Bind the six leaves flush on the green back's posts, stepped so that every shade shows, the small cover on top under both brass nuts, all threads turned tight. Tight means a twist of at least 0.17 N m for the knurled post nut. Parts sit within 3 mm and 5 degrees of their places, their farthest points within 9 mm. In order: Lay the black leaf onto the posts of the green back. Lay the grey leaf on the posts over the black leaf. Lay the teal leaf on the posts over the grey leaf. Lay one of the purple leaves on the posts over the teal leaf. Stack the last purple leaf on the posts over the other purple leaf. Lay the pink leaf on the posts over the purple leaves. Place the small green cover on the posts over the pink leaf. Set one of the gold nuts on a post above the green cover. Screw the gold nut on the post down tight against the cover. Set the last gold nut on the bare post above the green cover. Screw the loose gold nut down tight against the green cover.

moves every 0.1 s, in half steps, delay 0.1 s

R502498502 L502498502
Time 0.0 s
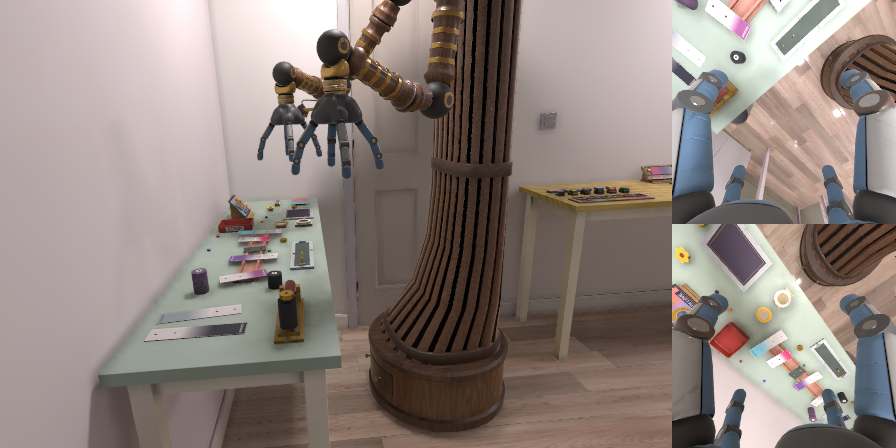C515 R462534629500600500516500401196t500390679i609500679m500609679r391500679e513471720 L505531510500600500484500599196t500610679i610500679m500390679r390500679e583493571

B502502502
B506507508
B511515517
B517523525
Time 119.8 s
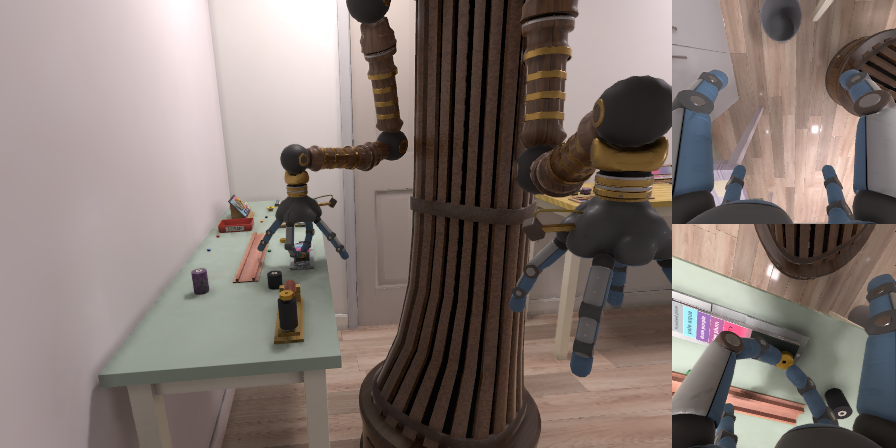C515 R475599531500600500447500415017t500482663i634500667m500519663r366500667e556527597 L591571372500600500427500568196t500610679i610500679m500390679r390500679e615532468

R500500503500594500500i495500503r506500504
R501500501500594500500i496500503r503500501
R500500500500596500500
R500500500499588499500r501500501
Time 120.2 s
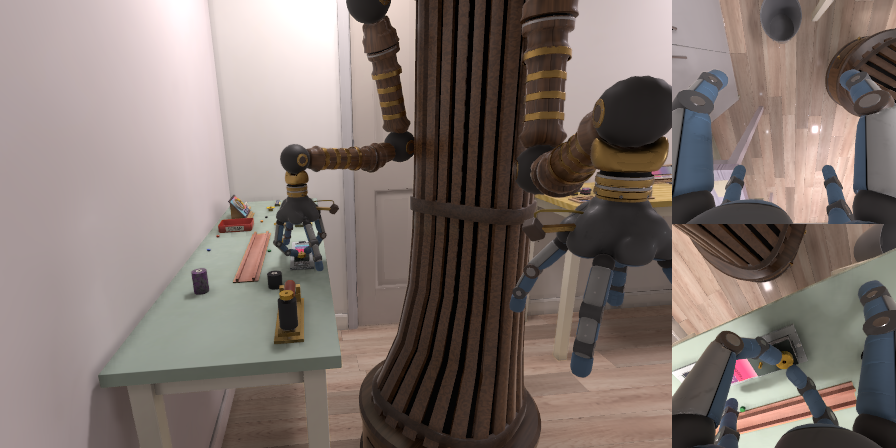C515 R475599531500600501404500474017t500482663i628500671m499519663r373500671e561528590 L591571372500600500427500568196t500610679i610500679m500390679r390500679e615532468

R500500503499572501500
R500500503500500500500
hold
Rm502496498r499500499
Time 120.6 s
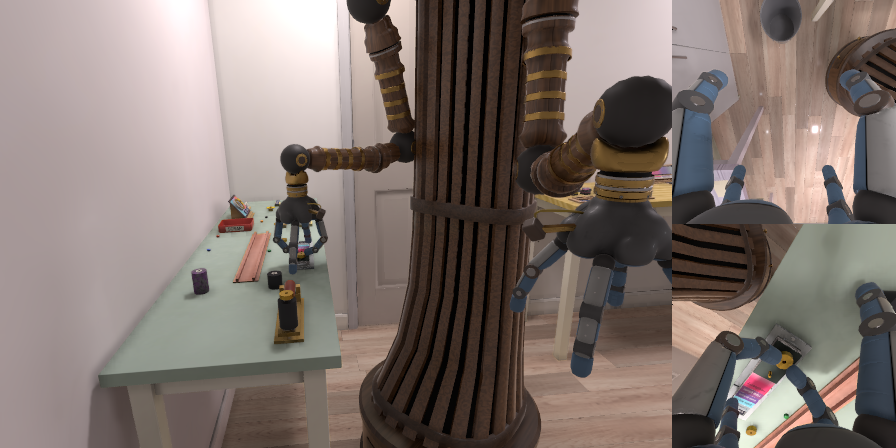C515 R475599531500600500400500500017t500482663i626500672m499518663r373500672e561528589 L591572372500600500427500568196t500610679i610500679m500390679r390500679e615532468

hold
hold
R501500501500504500500r501500500
R501500501500524500500
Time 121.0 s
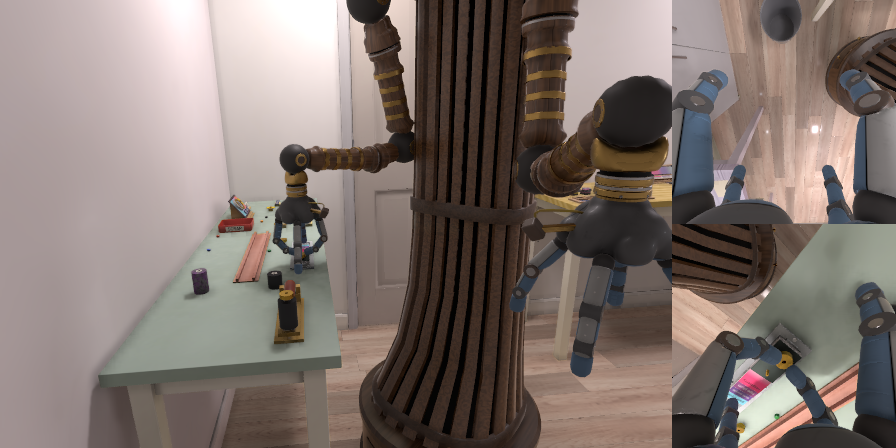C515 R475599531501600500400501499017t500482663i626500672m499518663r372500671e561528589 L591571372500600500427500568196t500610679i610500679m500390679r390500679e615532468

R501502501499540501500e503500497
R500502500499528501500
R500502500500510500500
hold
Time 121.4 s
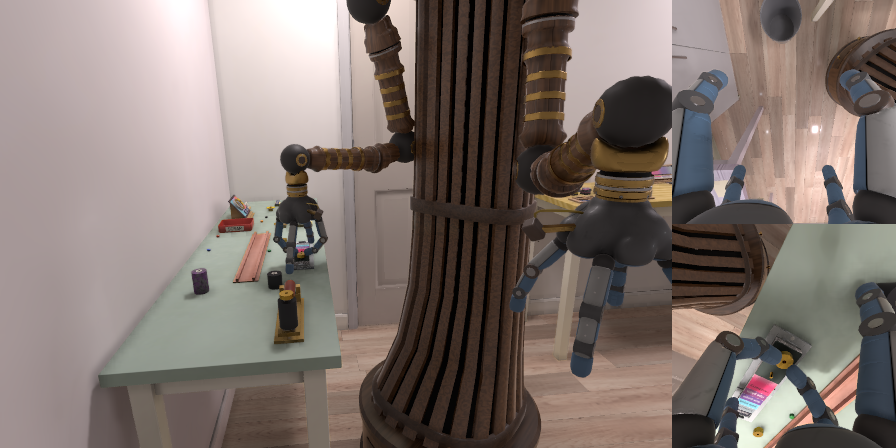C515 R475599531500600500402500520017t500482663i626500672m499518663r374500671e562528588 L591571372500600500427500568196t500610679i610500679m500390679r390500679e615533468

hold
R501500501500472500500m501497498
R501500501500442500500t500501500m500499500
R501500501500422500500t500499500m500501500
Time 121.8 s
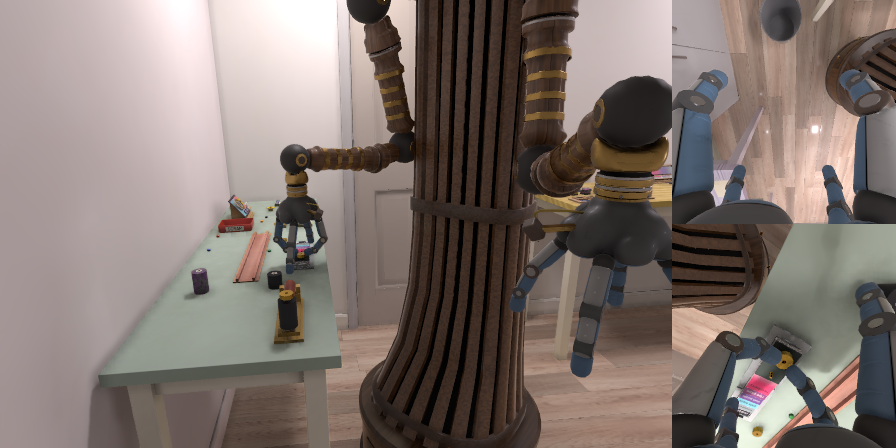C515 R475599531500600500400500506017t500482663i626500672m499518663r374500671e561528590 L591572372500600500427500568196t500610679i610500679m500390679r390500679e615533468

R500500503500410500500t500498500
R500500503499406499500t500497500m501502500
R500498500499404499500t500497500m501503500
R500498500500404500500m501503500
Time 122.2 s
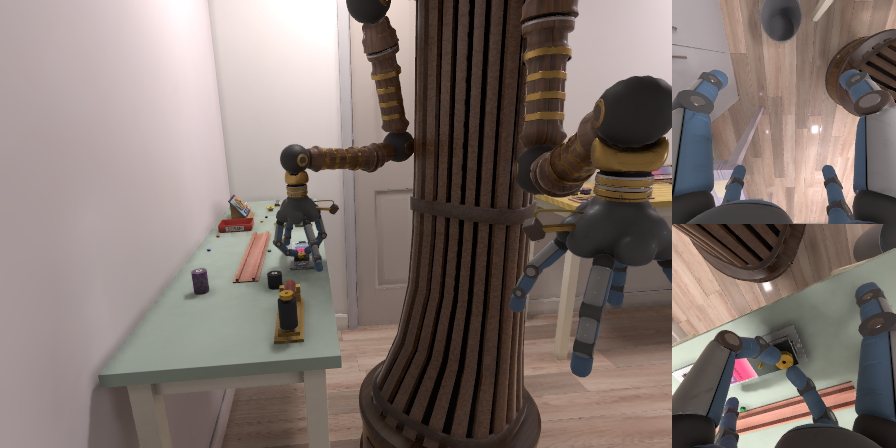C515 R475599531500600500414500448020t500480663i626500672m499520663r374500671e557528595 L591571372500600500427500568196t500610679i610500679m500390679r390500679e615533468

R501500501500404500500t500498500i506500496r494500496
R501500501500406500500t500499500i513500491r488500492
R501500501499406501500i515500489r487500491
R500500503499404501500i512500491r489500492
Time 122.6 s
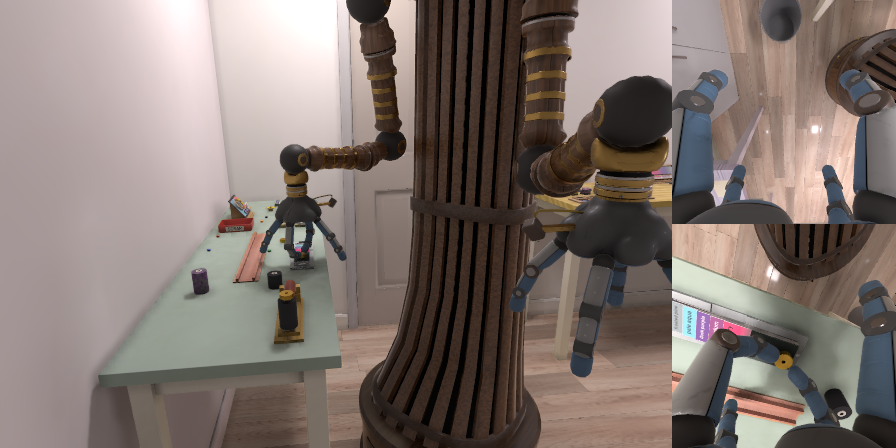C515 R475599531500600500481500402025t500478663i635500666m500522663r366500666e550527603 L591571372500600500427500568196t500610679i610500679m500390679r390500679e615533468

R500500503500404500500i508500494r492500494
R501498501500404500500r494500495
R501498501500408500500i502500498
R501500501500420500500r498500498
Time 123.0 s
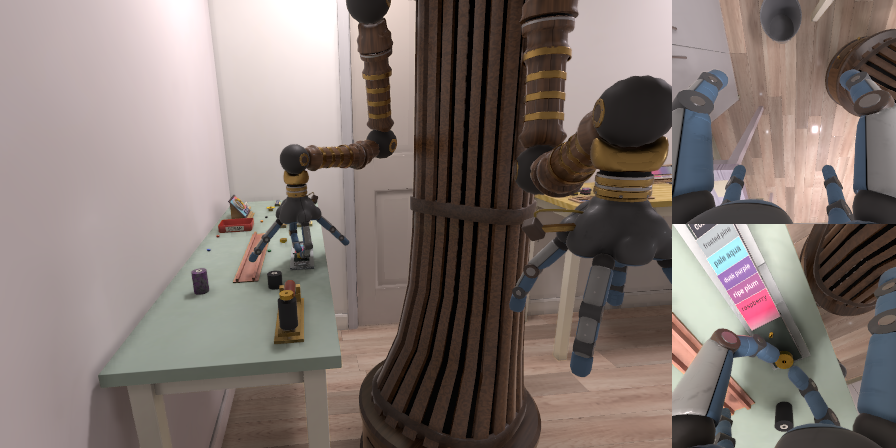C515 R475599531500600500553500415025t500478663i645500658m500522663r356500659e542525611 L591571372500600500427500568196t500610679i610500679m500390679r390500679e615533468

R501502501500436500500e466490525
R501502501500464500500i501500499
hold
hold
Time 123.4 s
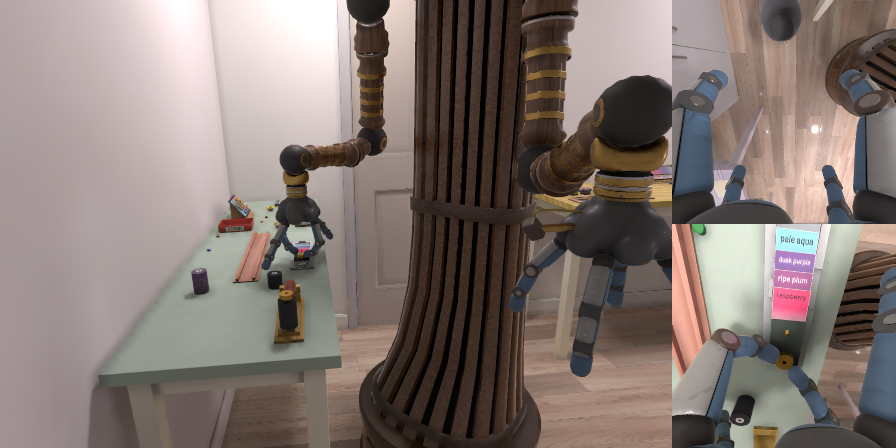C515 R475599531501600501582500443025t500478663i645500658m500522663r354500657e537524614 L591571372500600500427500568196t500610679i610500679m500390679r390500679e615532468

R501498501
R501498501499506501500t500503500m500497500
R501498501499528501500t500505500m500495500
R501500501500552500500t500505500m500495500
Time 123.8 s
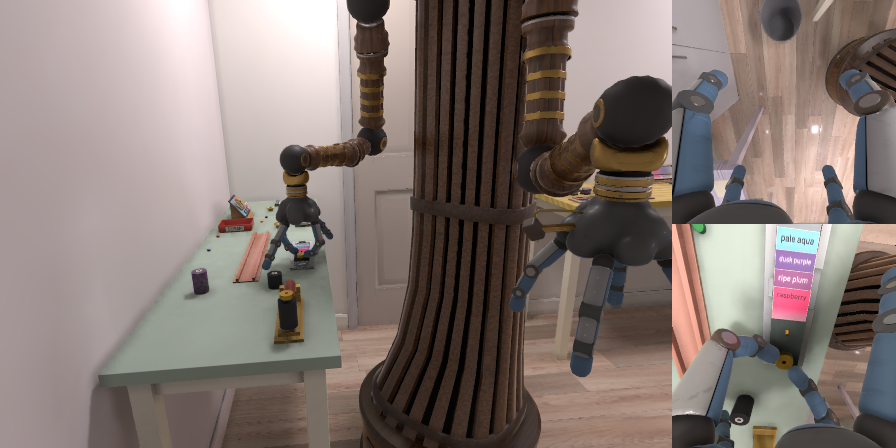C515 R475599531500600500579500438022t500479663i646500658m500521663r354500657e539524613 L591571372500600500427500568196t500610679i610500679m500390679r390500679e615532468

R501500501500574500500t500501499m500498499
R501500501500590500500t500502498i496500504m500496497r504500503
R501500501500596500500i492500506r506500505
R501500501500596500500m500496497r507500506
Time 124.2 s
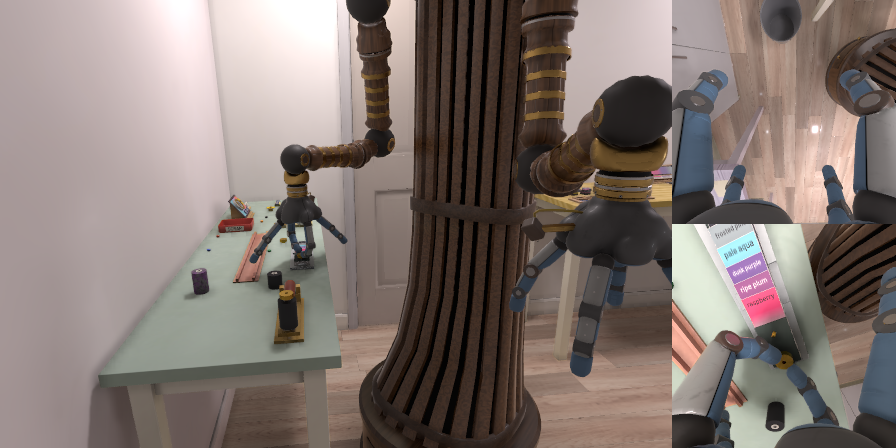C515 R475599531500600500529500404018t500481663i644500659m500519663r356500659e547526607 L591571372500600500427500568196t500610679i610500679m500390679r390500679e615532468

R501500501500596500500i492500506r506500505
R499500501500594500500i492500505r507500505
R500500500500594500500i493500505r508500506
R501500501500596500500i493500505m499496498r507500505
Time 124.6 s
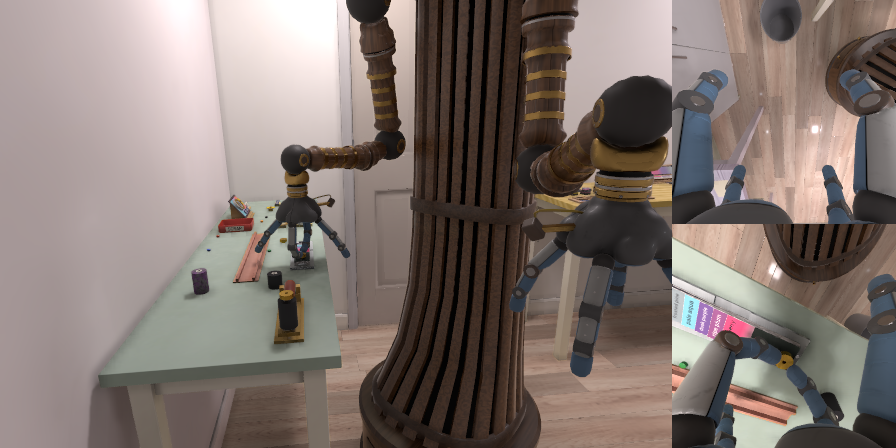C515 R475599531500600500457500410018t500481663i633500667m500519663r364500665e554527599 L591571372500600500427500568196t500610679i610500679m500390679r390500679e615532468

R501500501499596499500i495500503r507500504
R501500501499594499500i496500503r506500503
R501500501500594500500
R501500501500592500500
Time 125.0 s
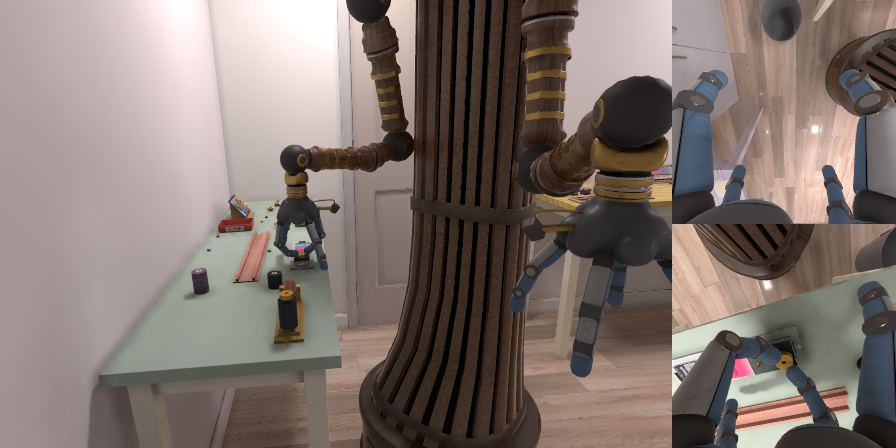C515 R475599531500600500407500463018t500481663i628500671m500519663r373500671e559528592 L591571372500600500427500568196t500610679i610500679m500390679r390500679e615532468

R501500501500580500500
R501500501500564500500
R500500503500536500500
hold
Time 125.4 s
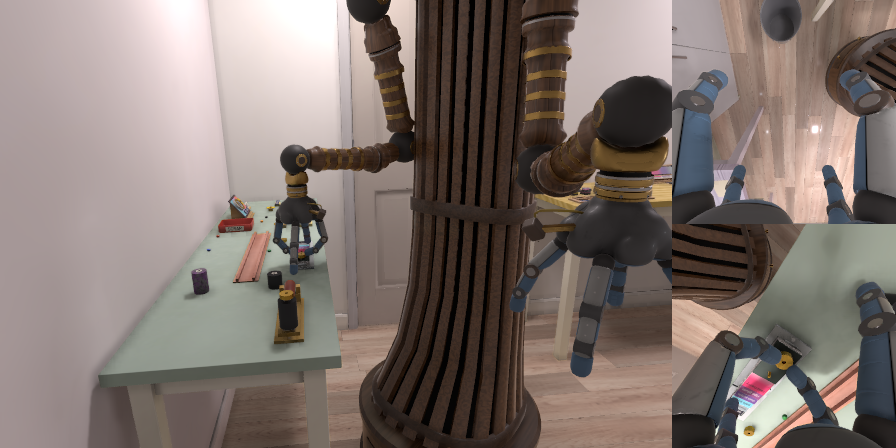C515 R475599531500600500402500518018t500481663i627500672m500519663r374500671e562528588 L591571372500600500427500568196t500610679i610500679m500390679r390500679e615532468

hold
hold
hold
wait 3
R500500503500474500500t500501499m500498499
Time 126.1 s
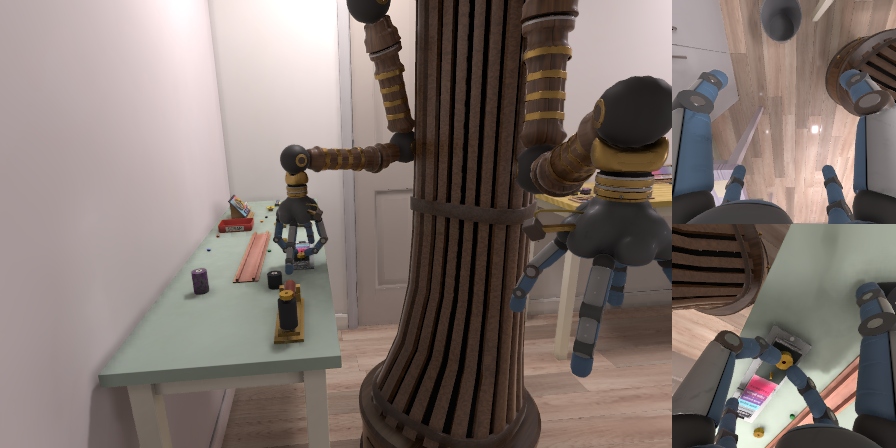C515 R475599531500600500402500519018t500481663i627500672m500519663r374500671e562528588 L591571372500600500427500568196t500610679i610500679m500390679r390500679e615532468

R500498503500444500500t500499500m500499500
R500498503500424500500m501501500
R499500501500410500500t500498500m501503500
R500500500500404500500t500497500m500504500
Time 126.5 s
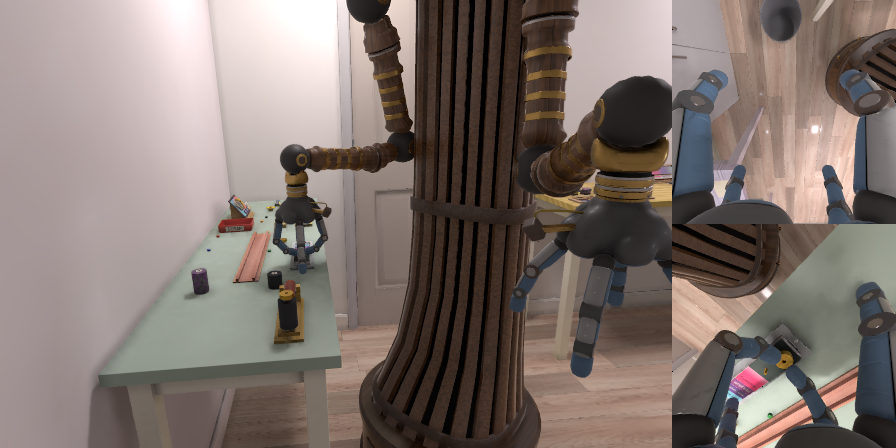C515 R475599531500600500404500473019t500481663i627500672m500519663r374500671e559528593 L591571372500600500427500568196t500610679i610500679m500390679r390500679e615532468

R501500501500404500500i501500499r499500499
R501500501500404500500i508500494r491500495
R501498501499404499500i513500491r489500493
R500498503500406500500i514500490r489500493
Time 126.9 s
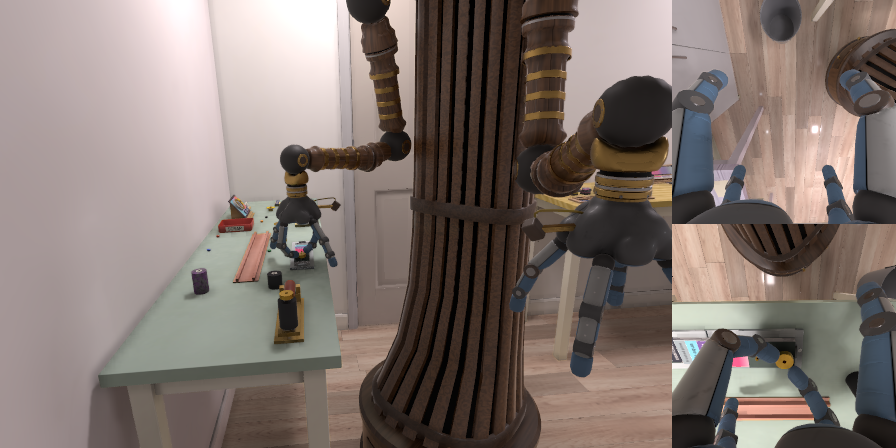C515 R475599531500600500448500415025t500478663i631500669m500522663r369500668e553527600 L591571372500600500427500568196t500610679i610500679m500390679r390500679e615532468

R501500501500406500500i510500492r489500492e464496535
R501500501500404500500i507500495
R501500501500404500500r494500495
R500500503500406500500i503500498
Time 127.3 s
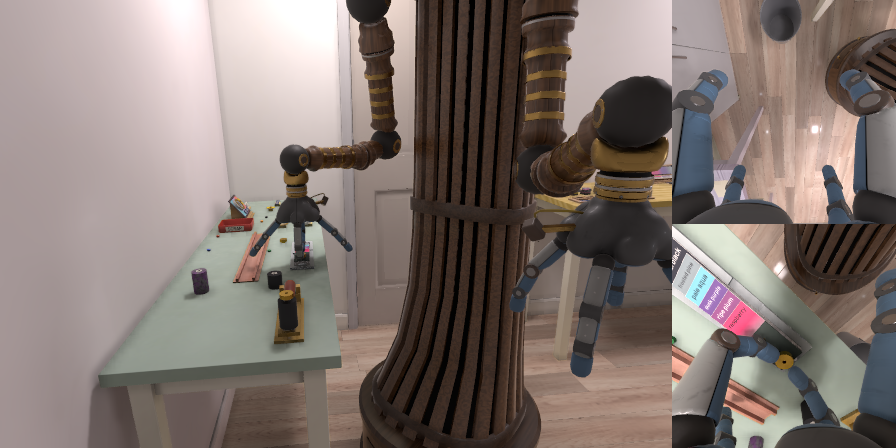C515 R475599531500600500520500402025t500478663i644500659m500522663r356500660e545526607 L591571372500600500427500568196t500610679i610500679m500390679r390500679e615532468

R501500501500408500500
R501500501499418501500
R501500501497436500500
R501500501500466500500
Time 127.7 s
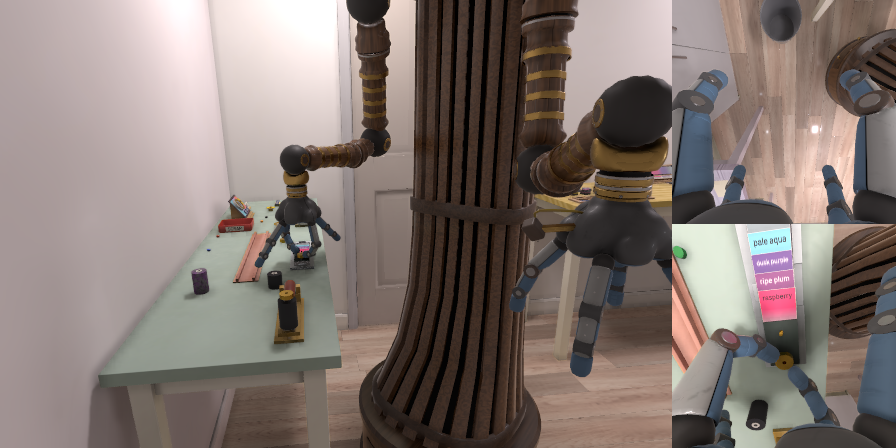C515 R475599531500600500576500435025t500478663i646500658m500522663r354500658e538524614 L591571372500600500427500568196t500610679i610500679m500390679r390500679e615532468

R500500503500490500500
hold
hold
hold
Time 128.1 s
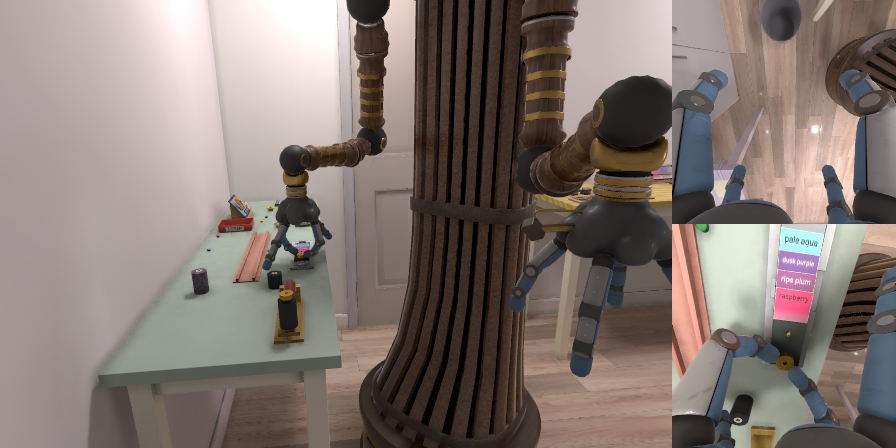C515 R475599531500600500582500443025t500478663i646500658m500522663r354500658e537524614 L591571372500600500427500568196t500610679i610500679m500390679r390500679e615532468

hold
R503498500
hold
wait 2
R501500501500528500500t500505500m500495500
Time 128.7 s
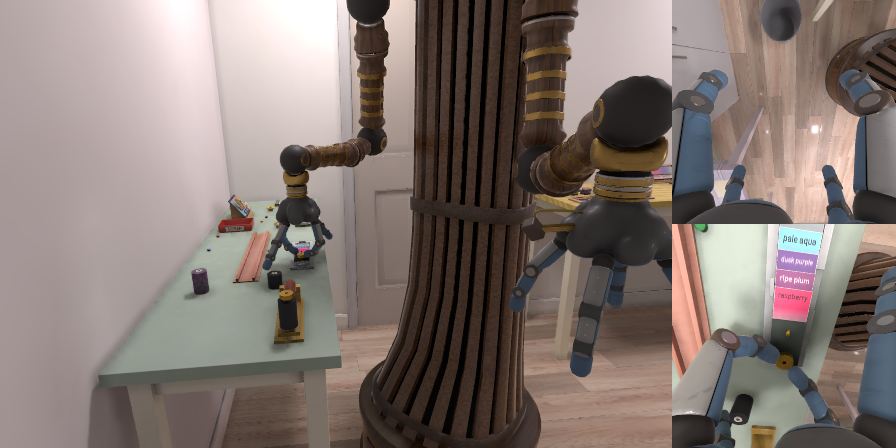C515 R475599531500600500582500443025t500478663i646500658m500522663r354500658e538524614 L591571372500600500427500568196t500610679i610500679m500390679r390500679e615532468

R501500501500556500500
R501498501500576500500t500505500m500495500
R501498501500590500500t500500499m500498498
R500500500500596500500t500501498i496500503m500496496r506500505
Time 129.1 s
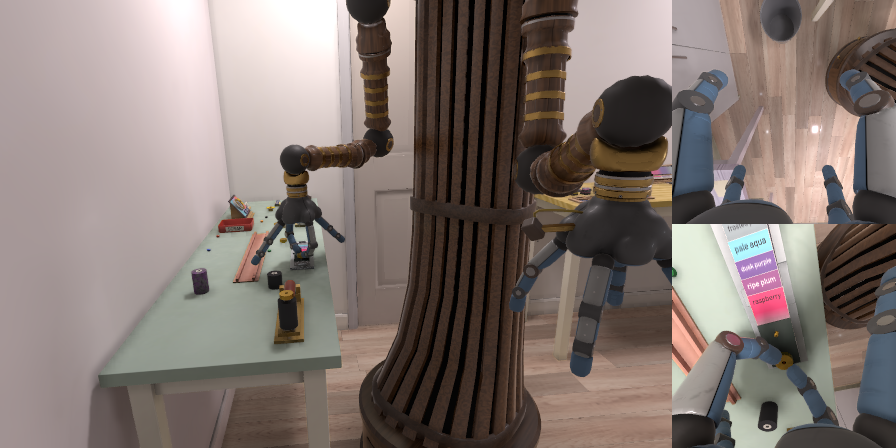C515 R475599531500600500539500408018t500482663i646500658m500519664r354500658e545526608 L591571372500600500427500568196t500610679i610500679m500390679r390500679e615532468

R500500500500596500500i493500506r508500506
R501500501500596500500t500503499i493500506m499496498r508500506
R500500503500596500500i492500506r508500506
R500500503500596500500r507500505
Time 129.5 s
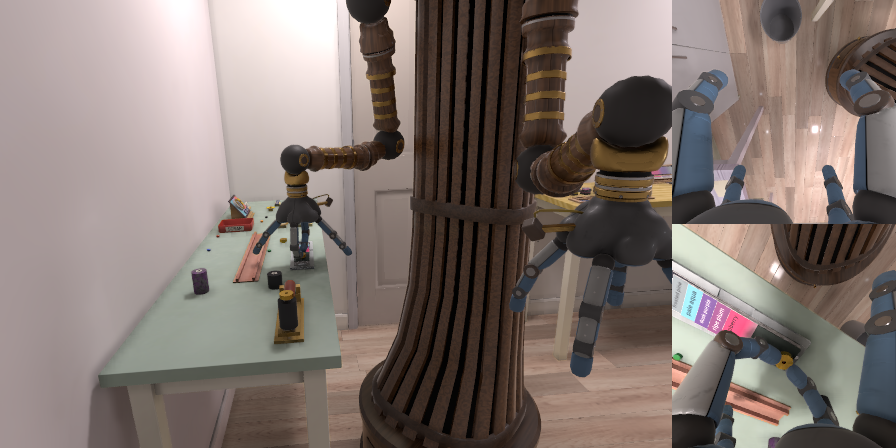C515 R475599531500600500474500403018t500481662i639500663m500519662r362500664e551527603 L591571372500600500427500568196t500610679i610500679m500390679r390500679e615532468

R501500501500596500500i495500503r507500505
R501500501500596500500t500503498i494500504r507500505
R500500503500594500500i493500504r506500504
R501500501499594499500
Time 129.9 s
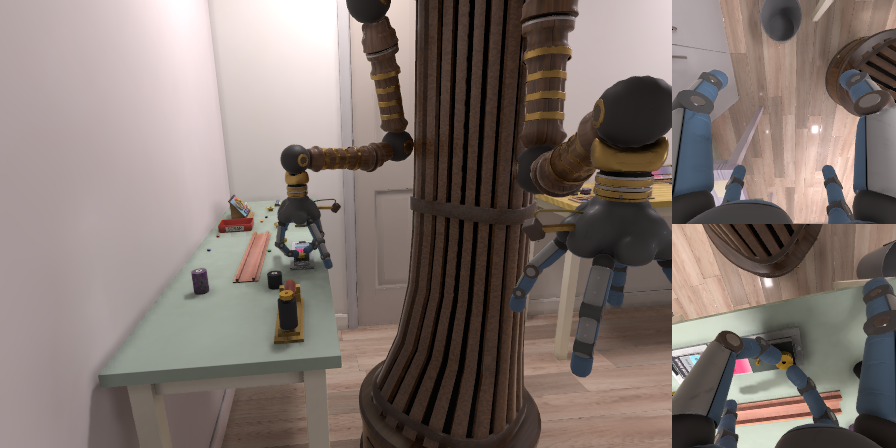C515 R475599531500600500411500455018t500482663i630500669m500519663r372500671e558528594 L591571372500600500427500568196t500610679i610500679m500390679r390500679e615532468

R501500501499594499500
R500500503500582500500
R500500503500564500500
R501500501500536500500
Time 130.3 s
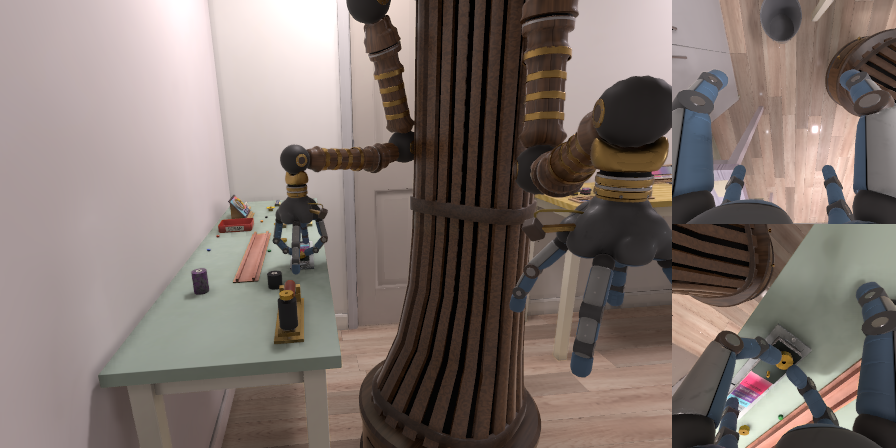C515 R475599531500600500401500516018t500482663i627500671m500519663r373500672e562528588 L591571372500600500427500568196t500610679i610500679m500390679r390500679e615532468

hold
hold
R500500503500472500500m500497498
R500498503500442500500t500501500m500499500
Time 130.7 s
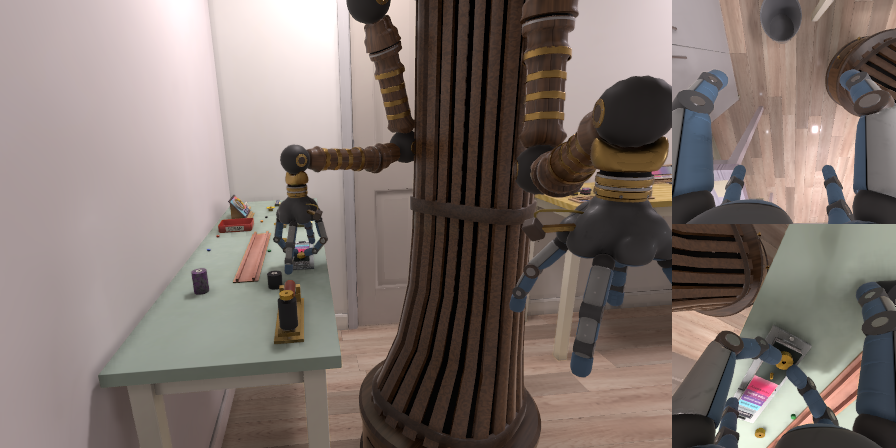C515 R475599531500600500402500518017t500482663i627500671m499519663r373500672e563528588 L591571372500600500427500568196t500610679i610500679m500390679r390500679e615532468

R500498503500422500500t500499500m501501500
R500500500500410500500t500498500m501502500
R500500500500406500500t500497500m501503500
R500498503500404500500t500497500m500503500
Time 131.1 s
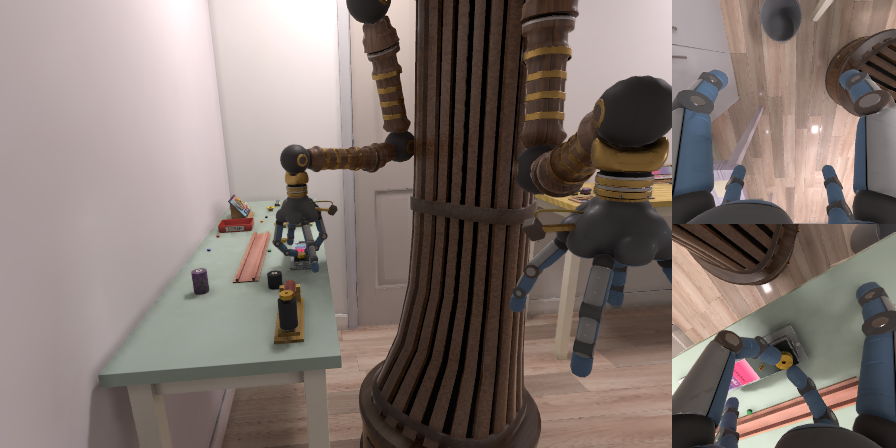C515 R475599531500600500414500448021t500480663i627500671m500520663r373500672e558528594 L591571372500600500427500568196t500610679i610500679m500390679r390500679e615532468

R500498503500404500500i504500497r496500497
R501500501499404499500i511500493r488500492
R501500501500404500500i514500490r486500490
R501500501500404500500i513500491r488500491
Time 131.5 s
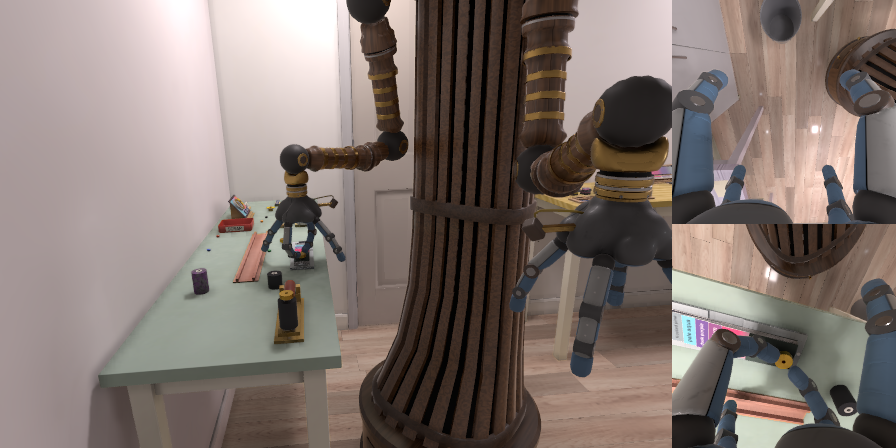C515 R475599531500600500473500404025t500478663i636500665m500522663r364500665e552527601 L591571372500600500427500568196t500610679i610500679m500390679r390500679e615532468

R500500503500406500500i509500493r492500493e464494535
R500500503500406500500r494500496
R501498501500404500500i502500498
R501498501500406500500
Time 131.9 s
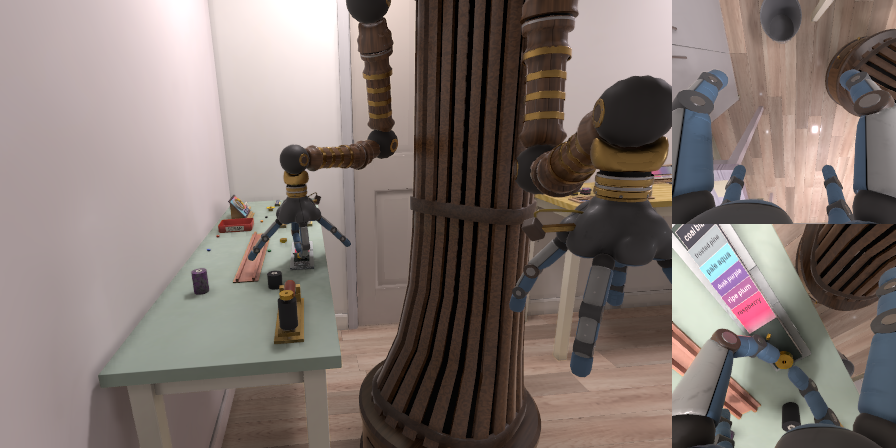C515 R475599531500600500546500411025t500478663i645500658m500522663r355500658e544526609 L591571372500600500427500568196t500610679i610500679m500390679r390500679e615532468

R501500501499420501500
R501502501499438501500
R501502501500464500500r499500500
hold
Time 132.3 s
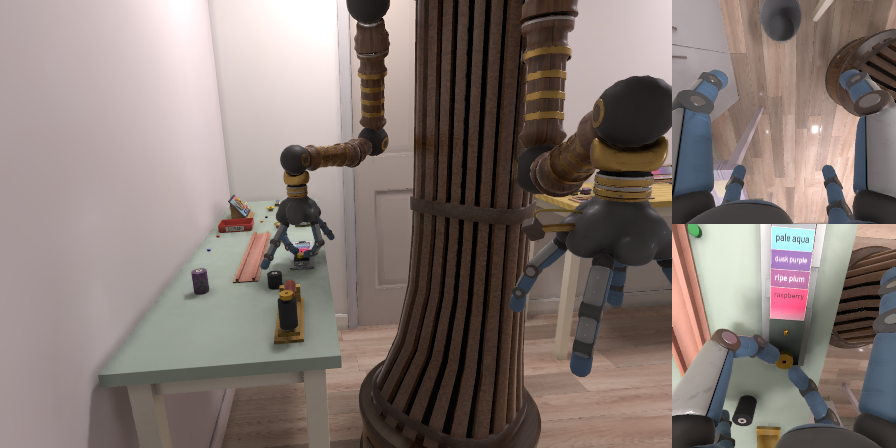C515 R475599531500600501582500442025t500478663i645500658m500522663r354500658e538524614 L591571372500600500427500568196t500610679i610500679m500390679r390500679e615532468

R501498501
hold
R501498501500504500500t500503500m500497500
R501500501500528500500t500505500m500495500
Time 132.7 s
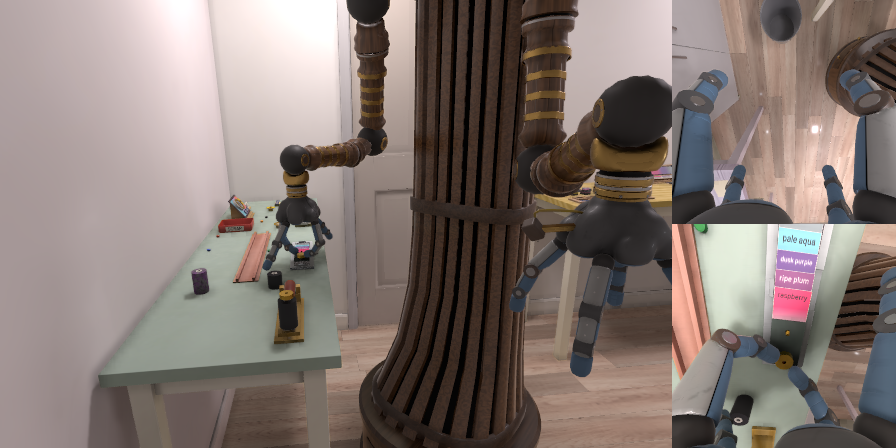C515 R475599531500600501581500442024t500479663i645500658m500522663r355500658e538524614 L591571372500600500427500568196t500610679i610500679m500390679r390500679e615532468

R501500501500554500500
R501500501500576500500t500500499m500499500
R500500500499590501500t500501498i497500503m500497497r501500501
R500500500500594500500i493500506r505500504
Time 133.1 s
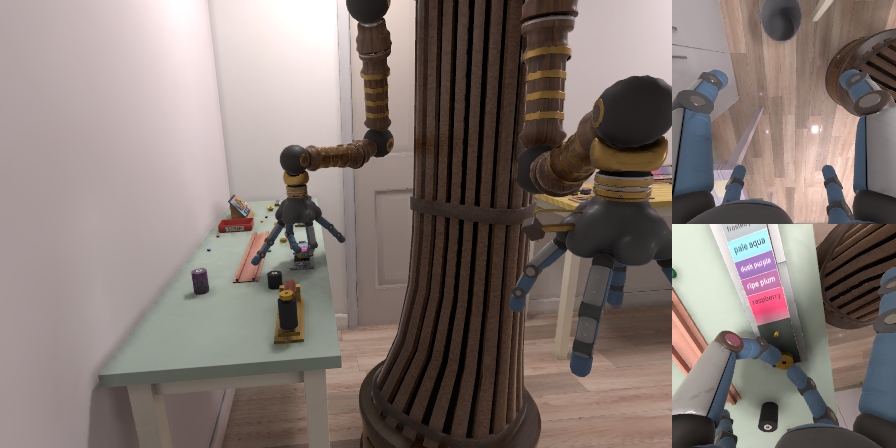C515 R475599531500600500539500408018t500481662i645500658m500519663r355500659e545526608 L591571372500600500427500568196t500610679i610500679m500390679r390500679e615532468

R501500501500596500500t500503499i492500506m499496498r507500506
R501500501500596500500i492500506r507500505
R501500501500596500500i492500506r506500505
R501500501500596500500i493500505r505500504
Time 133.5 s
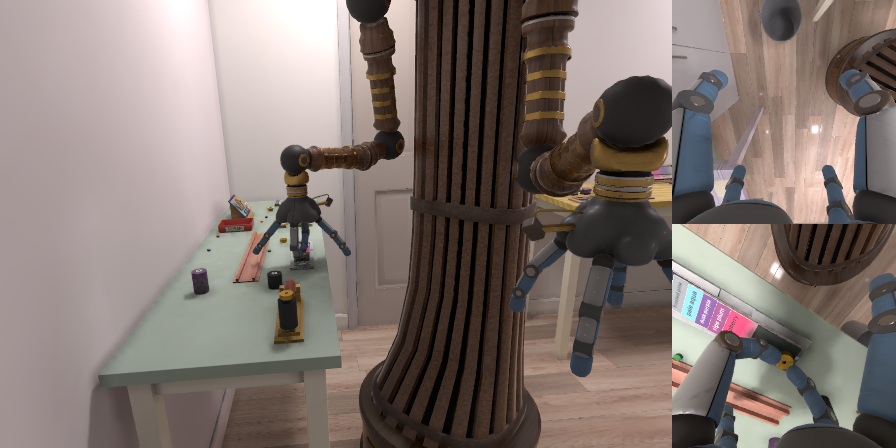C515 R475599531500600500465500406018t500481663i635500666m500519663r363500665e553527601 L591571372500600500427500568196t500610679i610500679m500390679r390500679e615532468

R501500501500596500500i492500505r505500504
R500500500500596500500i494500504r501500501
R499500501500594500500
R500500503500594500500
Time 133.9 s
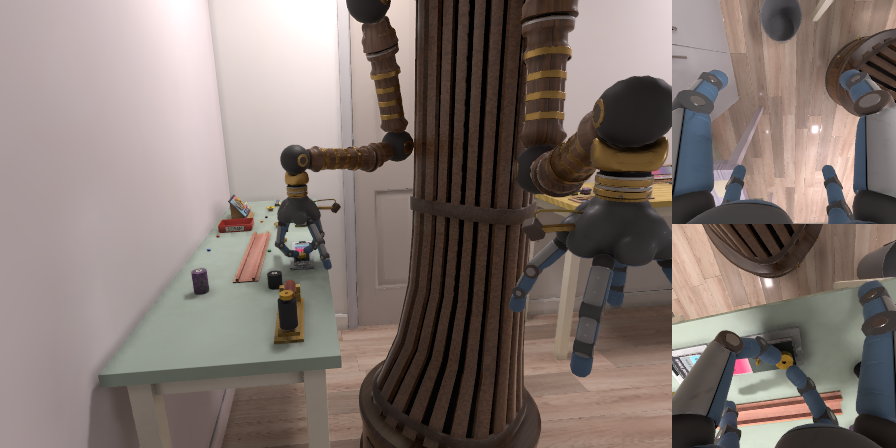C515 R475599531500600500415500447018t500481663i628500671m499519663r366500668e557528595 L591571372500600500427500568196t500610679i610500679m500390679r390500679e615532468

R501500501500594500500
R500500500499582501500
R501500501499564501500
R500500503500536500500
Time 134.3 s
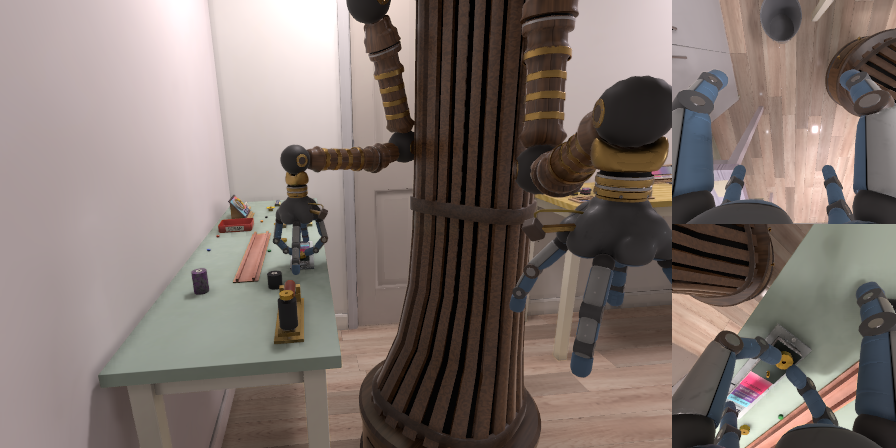C515 R475599531499600500401499516018t500482663i627500672m499519663r366500668e563528588 L591571372500600500427500568196t500610679i610500679m500390679r390500679e615532468

hold
hold
R501500501499472499500m500498498
R501498501499444499500t500501499m500499499r499500500
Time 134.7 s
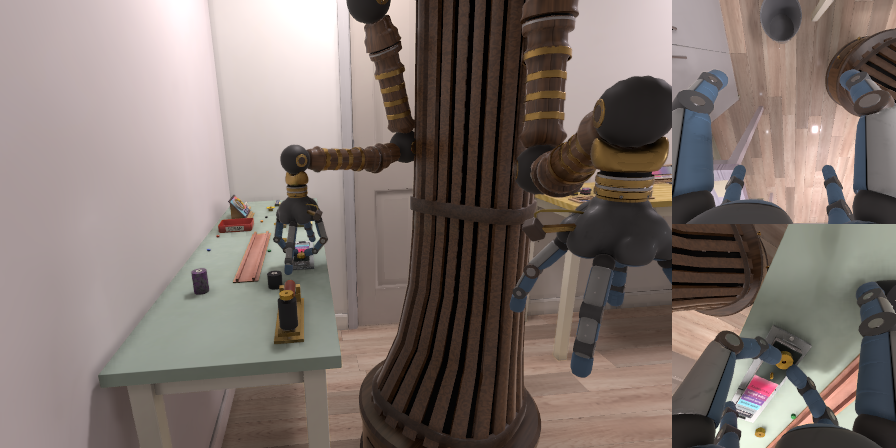C515 R475599531500600500401500512017t500482663i627500672m499519663r366500668e562528588 L591571372500600500427500568196t500610679i610500679m500390679r390500679e615532468

R500498503500422500500t500499500m501501500r499500500
R500500503499410501500t500498500m501502500
R500500500500404500500t500497500m501503500
R501498501500404500500t500497500i502500499m500503500r499500500
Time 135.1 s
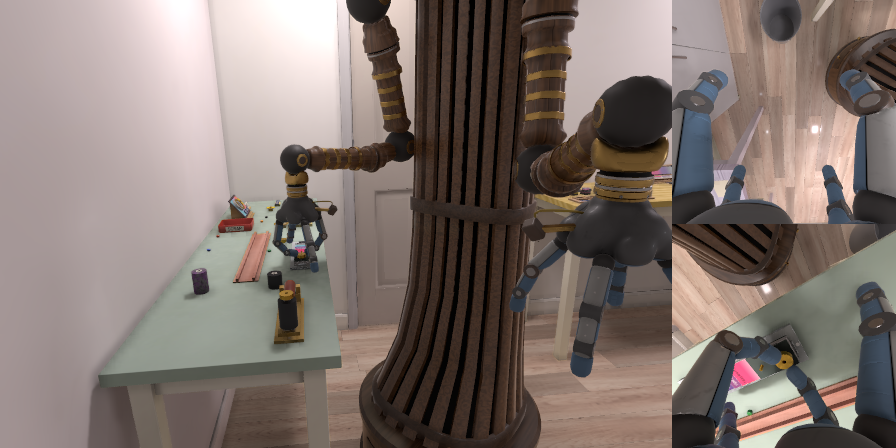C515 R475599531500600500414500448021t500480663i627500672m500520663r365500667e558528594 L591571372500600500427500568196t500610679i610500679m500390679r390500679e615532468

R500498503500404500500i507500495r496500497
R500500503500404500500i512500492r492500494
R501500501500404500500i513500490r492500493
R501500501500406500500i511500492r494500495
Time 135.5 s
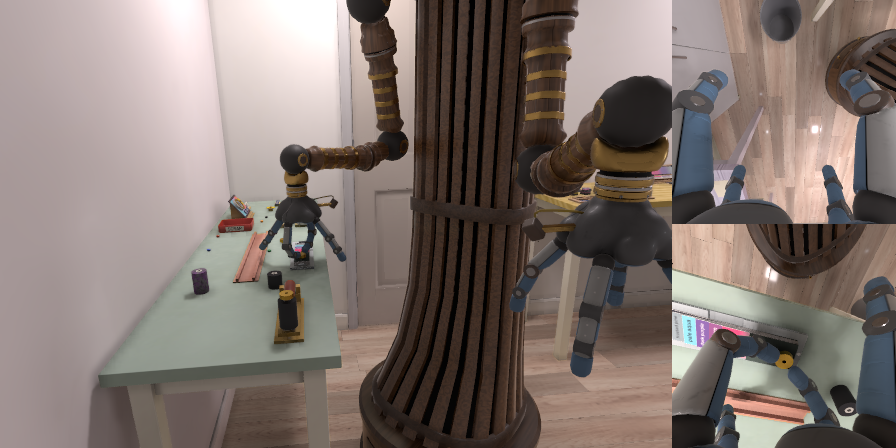C515 R475599531500600500464500407025t500478663i637500665m500522663r361500663e554527599 L591571372500600500427500568196t500610679i610500679m500390679r390500679e615532468

R500500503500406500500
R500500503500404500500i503500497r495500496e462494535
R501498501500404500500i505500496r496500496
R501498501500408500500
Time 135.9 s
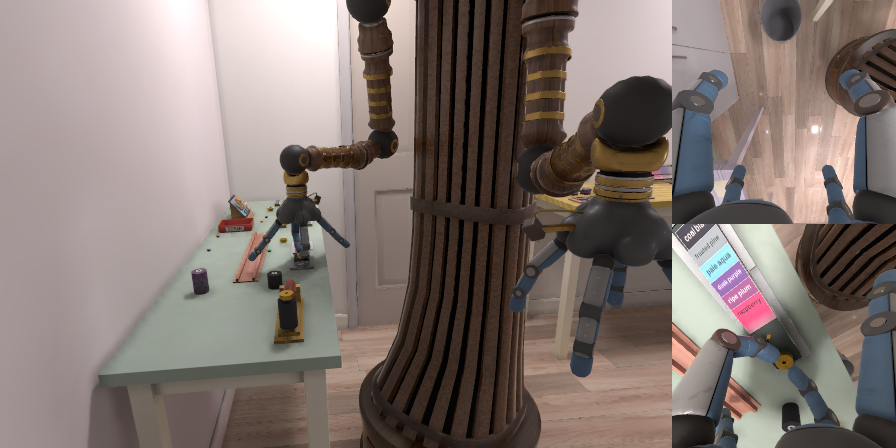C515 R475599531500600501545500411025t500478663i640500663m500522663r356500660e544526609 L591571372500600500427500568196t500610679i610500679m500390679r390500679e615532468

R501500501499420501500r497500497
R501502501499436501500i505500496r495500496
R500502500500464500500
Ri502500498r497500497
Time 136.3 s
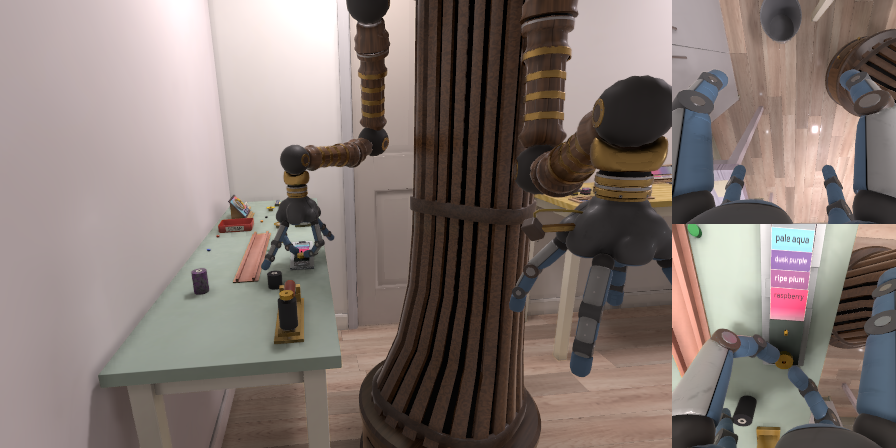C515 R475599531500600501582500442025t500478663i645500658m500522663r354500658e538524613 L591571372500600500427500568196t500610679i610500679m500390679r390500679e615532468

R501498501
hold
R501498501500504500500t500503500m500497500
R501500501500528500500t500505500m500495500
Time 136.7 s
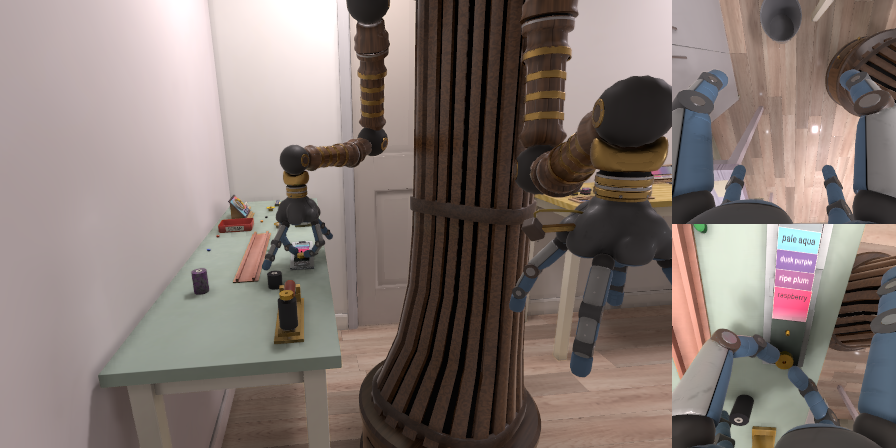C515 R475599531500600501581500441024t500479663i646500657m500522663r354500657e538524613 L591571372500600500427500568196t500610679i610500679m500390679r390500679e615532468

R501500501500554500500
R501500501499576501500t500500499m500499500r501500501
R501500501499590501500t500501498i496500503m500497497r504500504
R501500501500594500500i493500506r507500506
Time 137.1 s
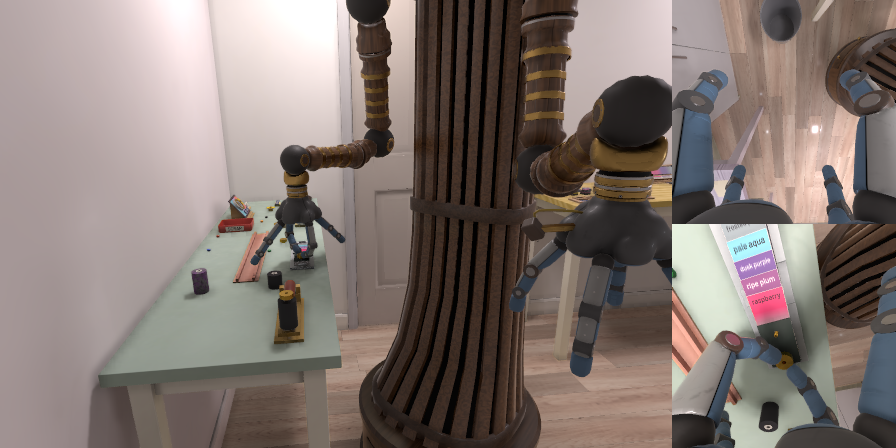C515 R475599531500600500538500408018t500481662i645500658m500519663r354500658e545526608 L591571372500600500427500568196t500610679i610500679m500390679r390500679e615532468

R501500501500596500500t500503499i492500506m499496497r507500506
R501500501500596500500i492500506r507500506
R500500500500596500500t500502499i492500506r508500506
R500500500499596499500i492500505m500496498r505500504
